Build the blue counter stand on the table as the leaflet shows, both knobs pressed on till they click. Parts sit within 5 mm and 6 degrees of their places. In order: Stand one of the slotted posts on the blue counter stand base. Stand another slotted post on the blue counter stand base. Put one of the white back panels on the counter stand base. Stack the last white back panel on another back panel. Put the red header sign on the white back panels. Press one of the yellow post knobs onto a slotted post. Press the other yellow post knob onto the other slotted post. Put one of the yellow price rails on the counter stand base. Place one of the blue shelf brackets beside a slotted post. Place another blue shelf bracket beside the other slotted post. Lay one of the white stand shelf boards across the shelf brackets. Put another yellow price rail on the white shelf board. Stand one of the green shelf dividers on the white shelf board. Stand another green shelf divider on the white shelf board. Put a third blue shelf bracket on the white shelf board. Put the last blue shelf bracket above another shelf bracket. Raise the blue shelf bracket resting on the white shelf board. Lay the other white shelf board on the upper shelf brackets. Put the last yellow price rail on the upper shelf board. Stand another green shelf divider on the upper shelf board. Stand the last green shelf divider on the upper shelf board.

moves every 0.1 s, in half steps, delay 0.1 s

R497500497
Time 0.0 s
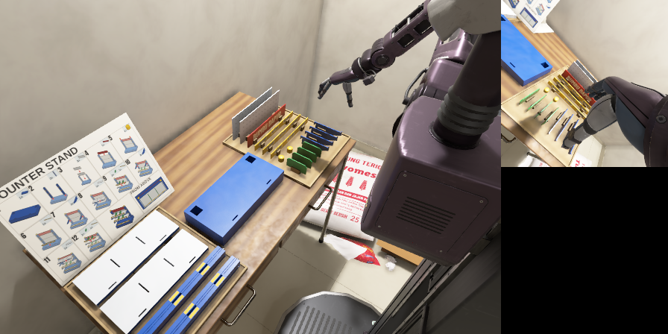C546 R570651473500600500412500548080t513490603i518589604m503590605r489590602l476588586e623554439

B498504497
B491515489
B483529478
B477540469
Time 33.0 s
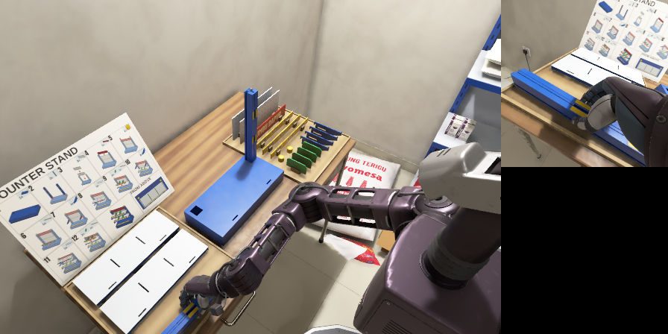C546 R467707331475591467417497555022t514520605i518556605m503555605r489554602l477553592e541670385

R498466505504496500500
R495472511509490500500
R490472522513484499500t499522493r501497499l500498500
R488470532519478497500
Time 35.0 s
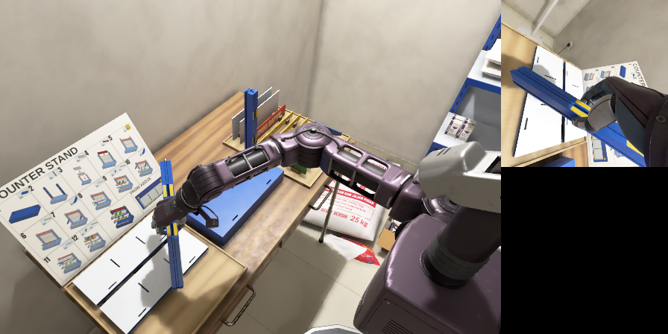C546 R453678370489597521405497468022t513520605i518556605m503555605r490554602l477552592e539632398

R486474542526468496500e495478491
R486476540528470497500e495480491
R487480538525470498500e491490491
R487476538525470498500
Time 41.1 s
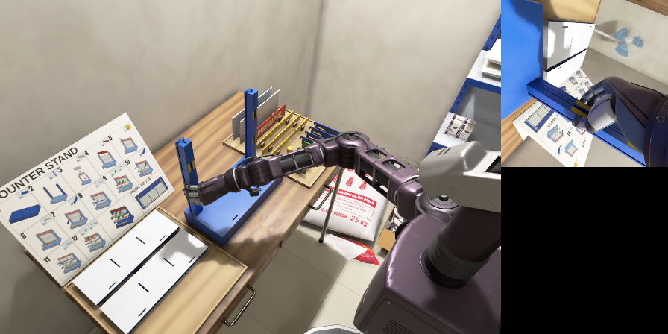C546 R464679402425538554445509417023t512520605i518556605m503555606r490554602l477552591e572652416

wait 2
R501502498t499511498i500495499m501497499r500499500l500499500
R502500496t501500500i500499500m500499500r500499500l501500500
Rt500498500i500502500m500502500r500502500l500502500
Rt500496500i500504500m500505500r500505500l500503500
Rt500493499i500510499m500511499r500511500l500511501
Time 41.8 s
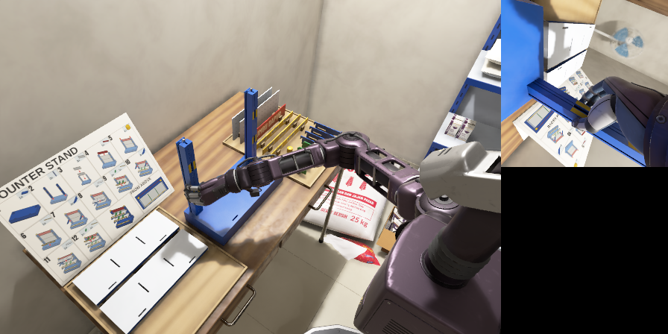C546 R464679402425538554445509417026t512518605i518557606m503556606r489554602l477553592e572653416

Rt500494500i500508500l500512500
R502498496t500498500i500505500m500505500l500511500
hold
Rm501500500r500501500
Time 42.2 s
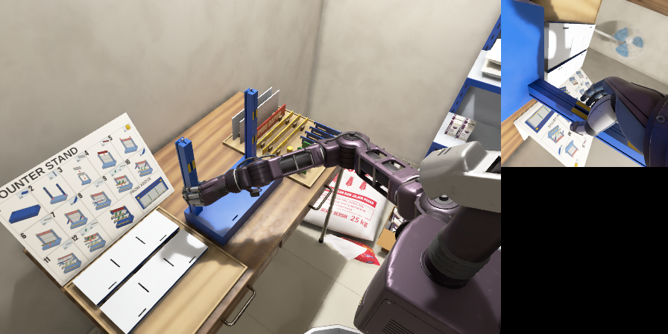C546 R464679402425538554445509417041t512512605i518566605m503566605r489565602l477565592e572653417

hold
hold
hold
hold
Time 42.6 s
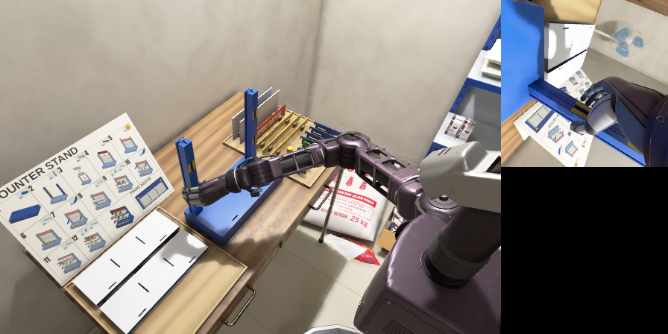C546 R464679402425538554445509417040t512513605i518566605m504565605r489565602l476567592e572653417

hold
R502496495
R508494493
R517490486
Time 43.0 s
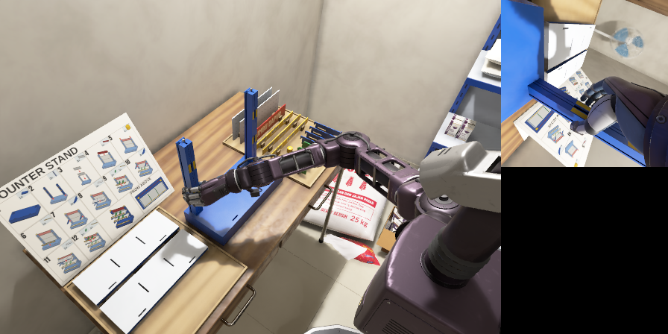C546 R464679402425538554445509417040t512513605i518566605m504566605r489565602l476567592e572653417

R529486480
R537484477496506500500
R544486480489512500500
R550486485482520501500
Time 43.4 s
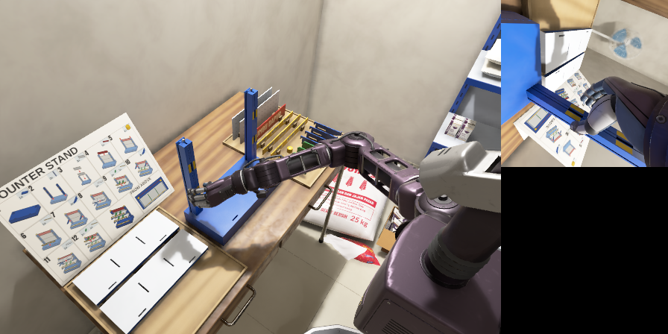C546 R469677399426539555444508418040t512513605i518566605m504566605r489565602l476567592e576654417

R559488491478526501500
R557492495475530502500
R548498500473530501500
R538504504473532501500
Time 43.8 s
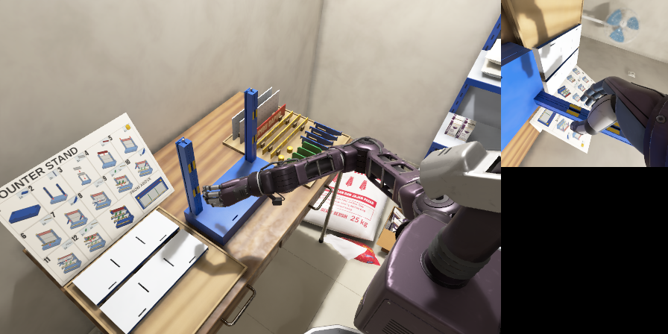C546 R481675397435547560431496428040t512513605i518566605m504566605r489565602l476567592e584659417

R530506507474532499500
R522506505474530499500
R516504503476528500500
R510504502480524500500
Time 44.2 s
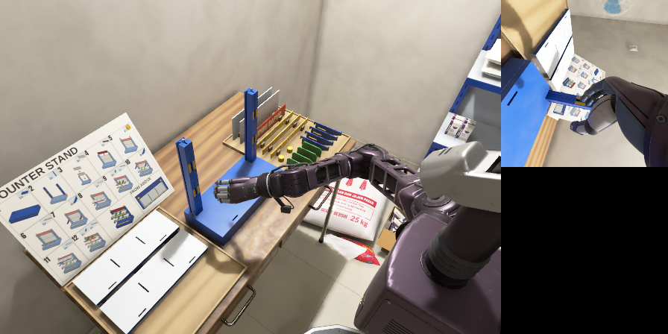C546 R488676399448559562417484447040t512513605i518566605m504566605r489565602l476567592e587664416

R506502501487518501500e495504498
R503500499493510501500
hold
R501500498500500500500
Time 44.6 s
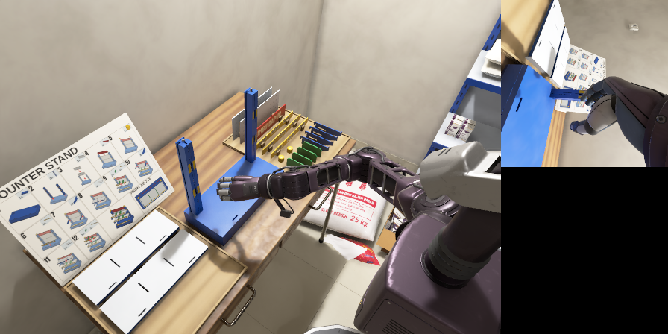C546 R490677399456565562411478460040t512513605i518566605m504566605r489565602l476567592e586666415

hold
hold
R499498497
hold
R497498497
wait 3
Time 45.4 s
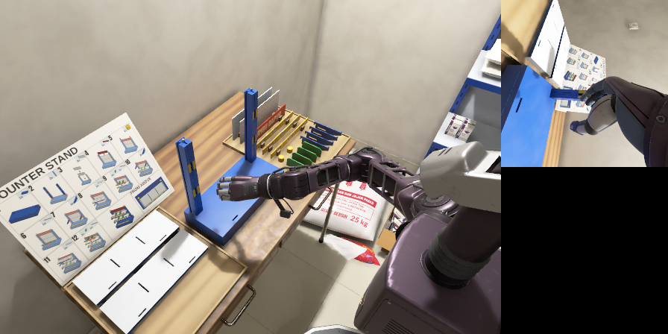C546 R490677399456565562411478460040t512513605i518566605m504566605r489565602l476567592e586666415

B501497502
B504488507
B509475515
B513463523
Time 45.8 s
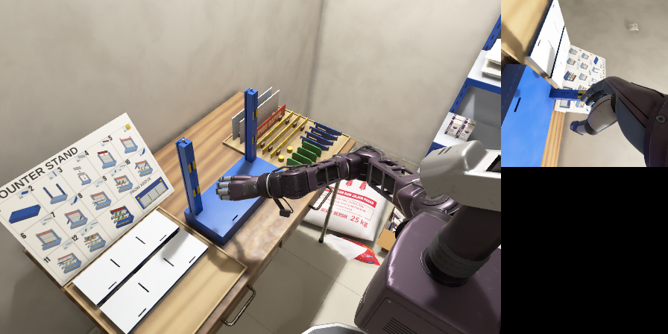C546 R489676400455565562412478459040t512513605i518566605m504566605r489566602l476567592e585666417

B517453529
B519446534
B521442536
B521443536
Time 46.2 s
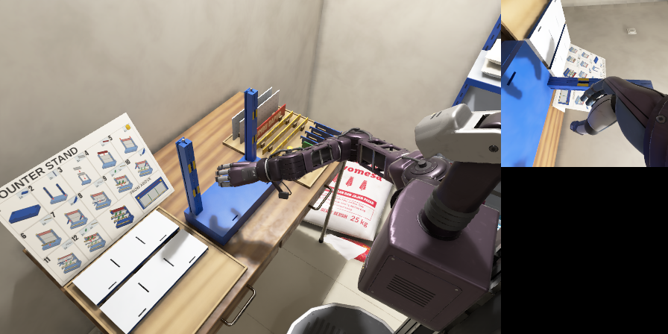C546 R487677413450565557416478451040t512513605i518566605m504566605r489566602l476567592e582666436

B520446534
B518452531
B515460526
B510471519
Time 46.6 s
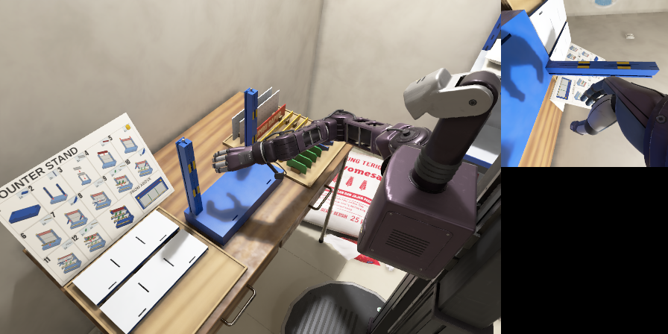C546 R484677426445565552421478443040t512513605i518566605m504566605r489566602l476567592e575666458

B505484510
hold
hold
hold
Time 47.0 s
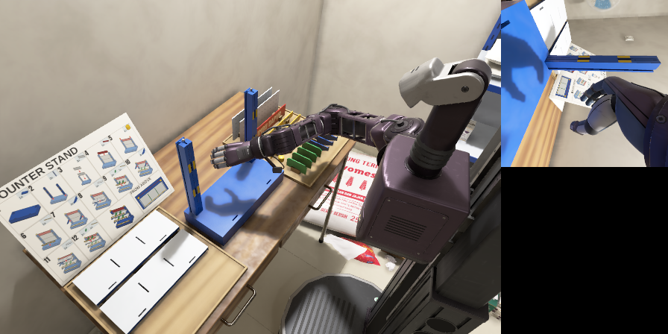C546 R482677429443565550422478441040t512513605i518566605m504566605r489566602l476567592e572666466

hold
hold
hold
hold
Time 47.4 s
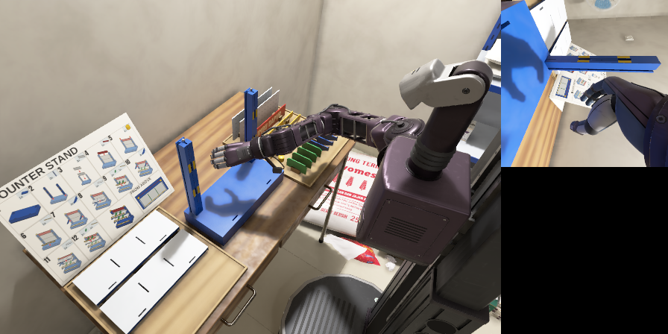C546 R482677429443565550422478441040t512513605i518566605m504566605r489566602l476567592e572666466

hold
Rt500498500i500503500m500501500
Rt500492501i500510501m500506501r500490497l501496500
Rt500483500i501515501m501515501r501474483l504478494
Rt501480498i502519498m501520500r502471466l506468479
Rt501484498i502514498m502518499r502479462l505472463
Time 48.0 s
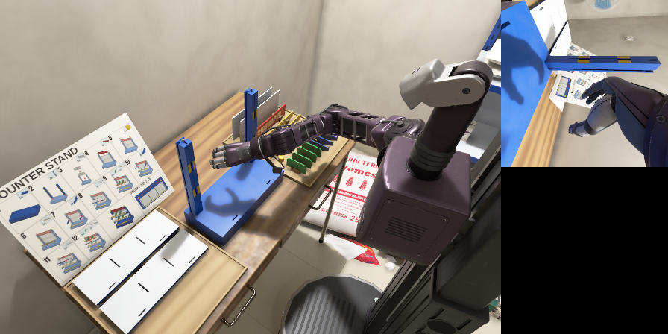C546 R482677429443565550422478441056t512505606i518575607m504572606r489553597l478560591e572666466

Ri501508498r501493474l502488467
Rl500498480
Rm500501500
Rr500500496l500500497
